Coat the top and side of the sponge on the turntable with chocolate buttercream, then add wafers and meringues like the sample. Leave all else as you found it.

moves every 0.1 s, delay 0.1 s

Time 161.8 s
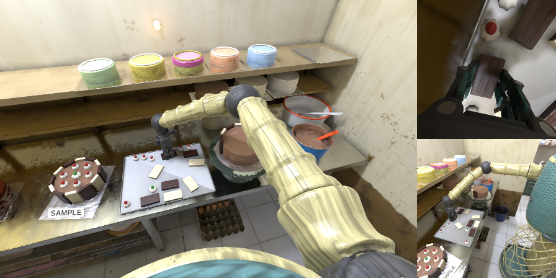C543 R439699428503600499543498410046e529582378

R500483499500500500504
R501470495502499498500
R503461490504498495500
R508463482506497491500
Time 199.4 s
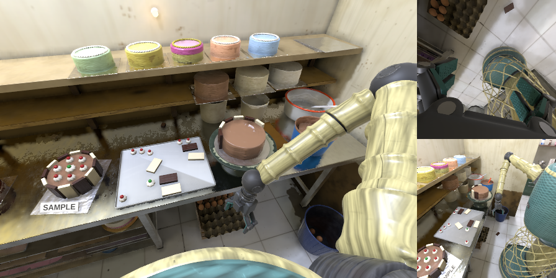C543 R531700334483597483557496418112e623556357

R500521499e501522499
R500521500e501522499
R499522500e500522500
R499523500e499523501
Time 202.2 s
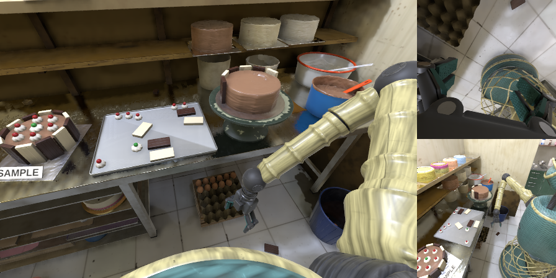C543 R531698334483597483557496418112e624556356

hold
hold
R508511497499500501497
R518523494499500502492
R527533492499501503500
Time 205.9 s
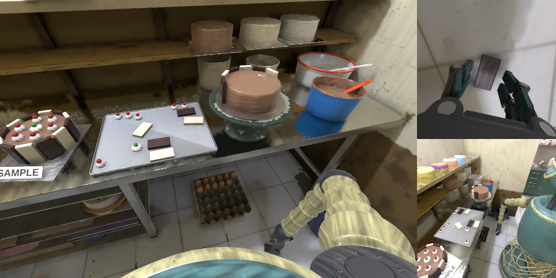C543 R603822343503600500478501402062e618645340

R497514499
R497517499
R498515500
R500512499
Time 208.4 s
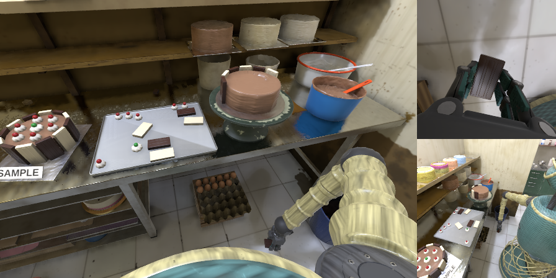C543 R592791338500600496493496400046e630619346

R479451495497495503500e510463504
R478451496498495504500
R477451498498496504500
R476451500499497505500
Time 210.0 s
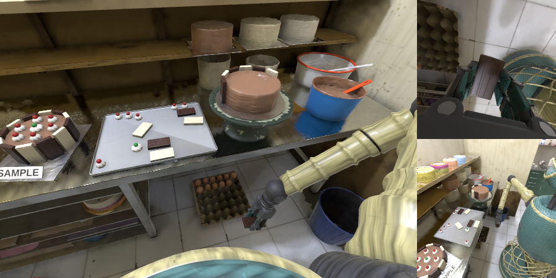C543 R549706335478597491518495402046e643562341

R482471499499497502500e493481502
R489482499e494487502
R494490499500499501500
R497496500
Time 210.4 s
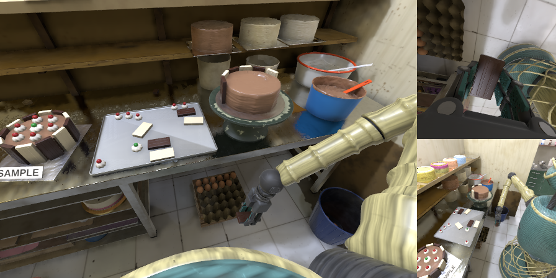C543 R542693334476597490522495403046e641554342

hold
hold
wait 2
R500499500
R500496500e499496500
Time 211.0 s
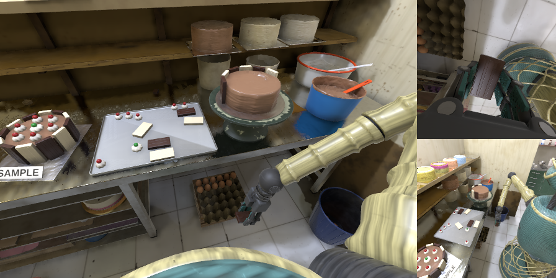C543 R541692334475596490523495403046e641553342

R500492500e499492501
R500487500e499488501
R500484499e499485500
R499481500e500481500
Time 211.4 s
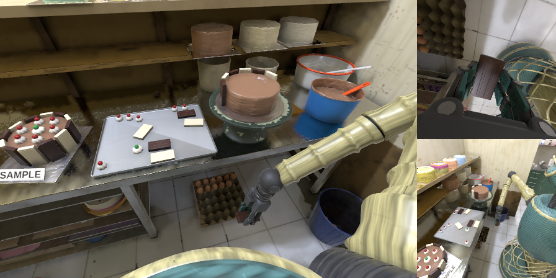C543 R541693334475596490523495403046e641552342

R499477500e500478499
R500473500e501475498
R500475499e501476499
R500477499e499478500
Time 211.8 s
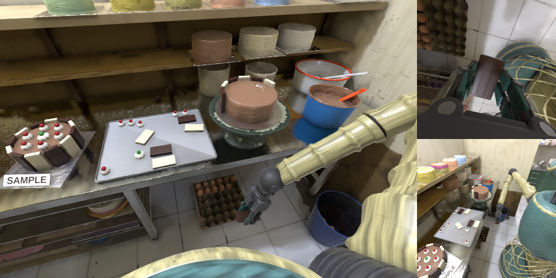C543 R541691334475596490523496403046e641552341

R500478500e499478500
R500479500e499480501
R499478500e500479500
R499479500e500480500
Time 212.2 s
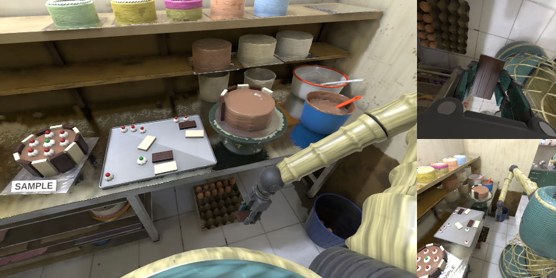C543 R541690334475596490523495403046e641551341

R500480500e499481501
R500480499e499480501
R500478500e500478500
R500477500e500478500
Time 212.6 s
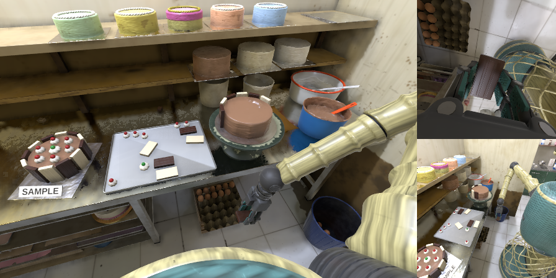C543 R541691334475596490523495403046e641551341

R499477500e500477500
R499479499e499480501
R500479499e500479500
R500477500e500478500
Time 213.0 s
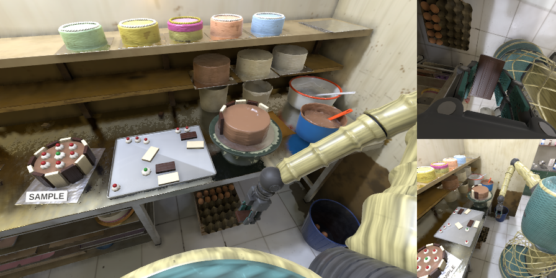C543 R541690334475596490523495403046e641551341

R500477500e500478500
R499478500e499479501
R499477500e499478500
R500480500e499480500
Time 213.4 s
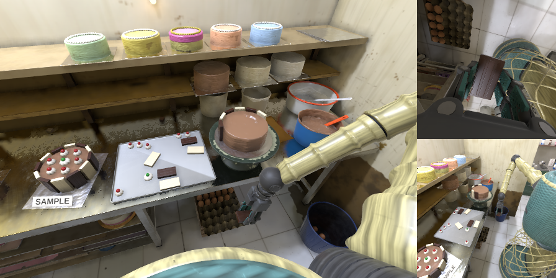C543 R541691334475596490523495403046e641552341

R500481499e500481500
R500480499e500481500
R500478500e500479500
R499478500e499478501
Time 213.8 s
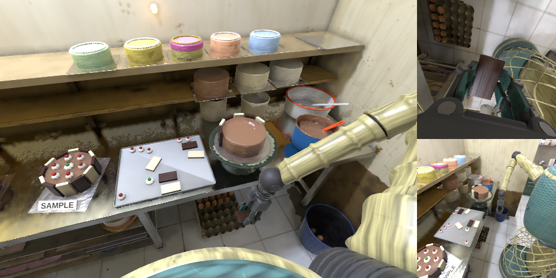C543 R541691334475596490523495403046e641551341

R499479500e499479501
R500479500e500480500
R500481500e499481501
R500485500e498484503
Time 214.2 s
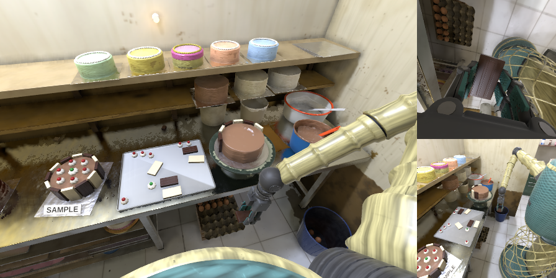C543 R541691334475596490523495403046e641552341

R499489500
R499493500e500494500
hold
hold
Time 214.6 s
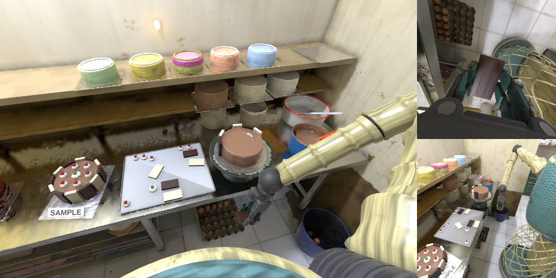C543 R541692334475596490523495403046e641553342

hold
hold
R495491503499497496500
R490483508499494492500
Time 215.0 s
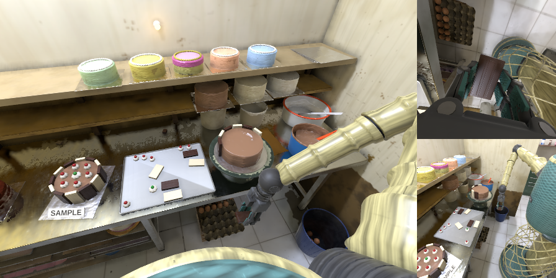C543 R541692334476596489523495403046e641553342

R485478513499492488500
R482474515499490485500
R482472515499489485500
R485474514500489485500e440465520
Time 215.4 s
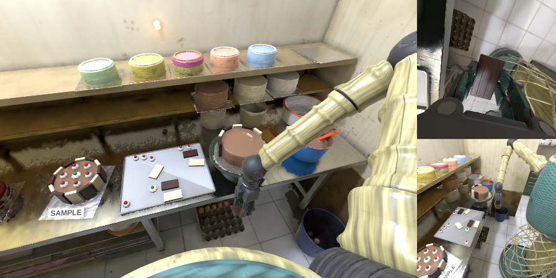C543 R535682340496599487534489407046e620537354

R487477513502489485500e443470515
R488478514503489485500
R488479514504489485500
R488480513505488486500
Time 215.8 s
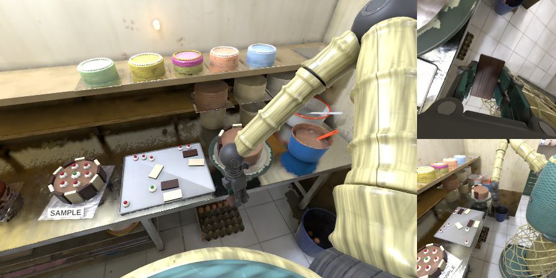C543 R529672346520598491546483413046e594523360

R490482512506488486500
R492484512506489487500
R492485512507489487500
R493486511509489487500
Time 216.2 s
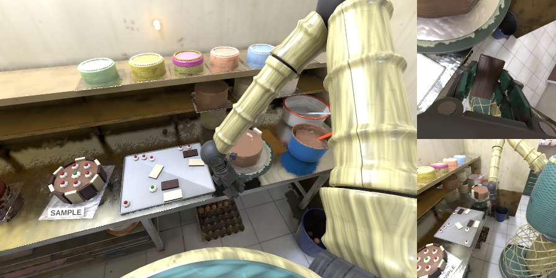C543 R525664351539592505557480420046e571513362

R493487511510488488500
R494488510510488488500
R496489509510489489500
R496490510511490489500
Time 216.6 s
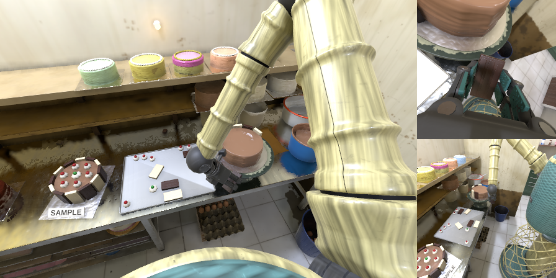C543 R522659356553581526566480428046e548507359

R497491509512490490500
R497492508512489490500
R498493508513489491500
R499494508514490491500
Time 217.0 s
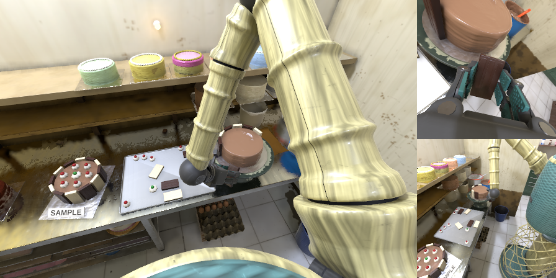C543 R521655360558566548574482436046e528506356

R499495508514490492500
R500496507514490492500
R501497506515491493500e459521497
R501497506516491494500
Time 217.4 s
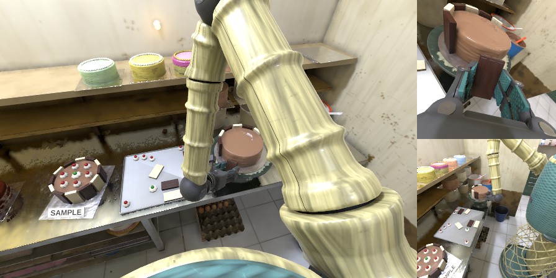C543 R521653363556547568581486444046e508510352

R502499506516491494500
R502500505516491495500
R503500505517492495500
R504501504517493496500
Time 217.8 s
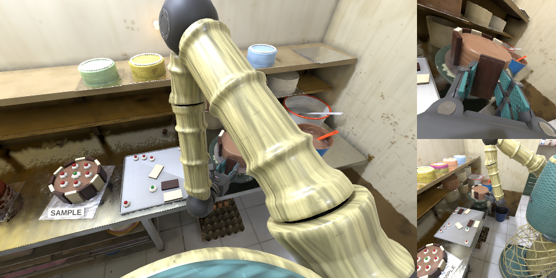C543 R521653366548524584587492452046e491522351

R505502504517493497500
R505502504516493497500
R503501503513495497500
R502501501510497499500
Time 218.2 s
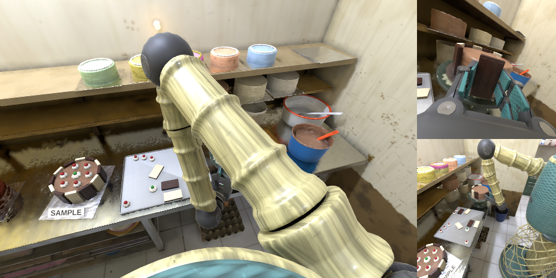C543 R523654368540501592592499460046e478539350

hold
R501500500
R500499500500500499500
R500500500
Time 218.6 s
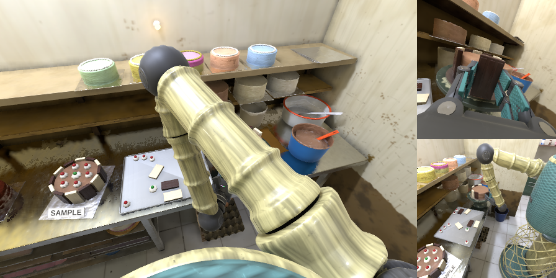C543 R524654368538495592592501462046e475546350

R500500500
hold
R501500501
R503502506
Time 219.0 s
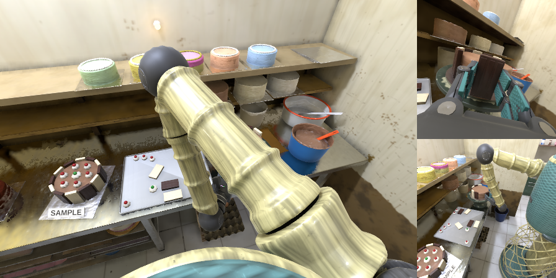C543 R524654368538495592592500462046e475546350

R505503511
R506504515501500501500
R507505515
R505505510500500500500
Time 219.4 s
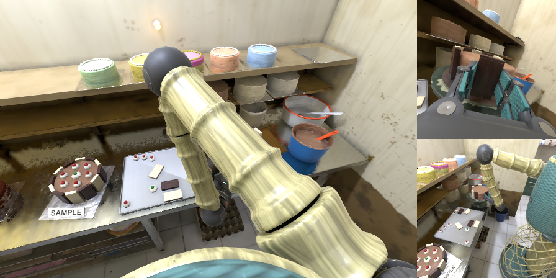C543 R526656373538494592592502462046e477547352

R503504506
R501503502
R500501500500500500510
R500501500500500500508
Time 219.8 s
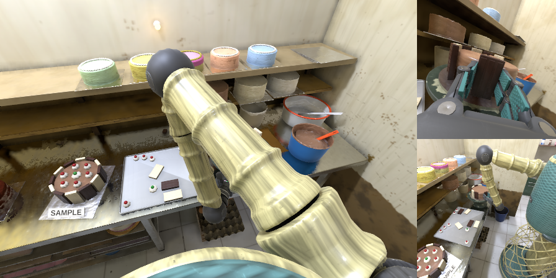C543 R527657376538494592592501462046e478548353

hold
hold
R499499498
R497498493
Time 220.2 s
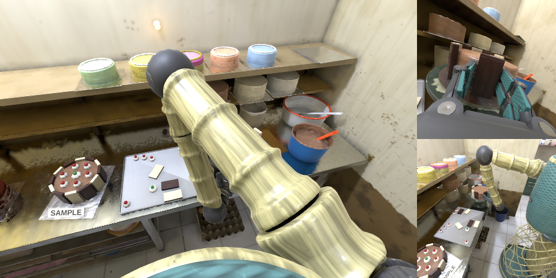C543 R527658376538494592592501462054e478549353

R494497487
R487497483498500501500
R481497483495500501500
R474498493491499502500
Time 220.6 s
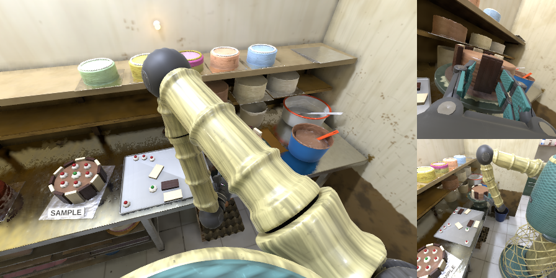C543 R523657370538497592592501462054e476547351

R470500506488499503500e519466502
R466503514485500504500e537463511
R464505517483499505500e535461507
R462505517482499505500e528463500
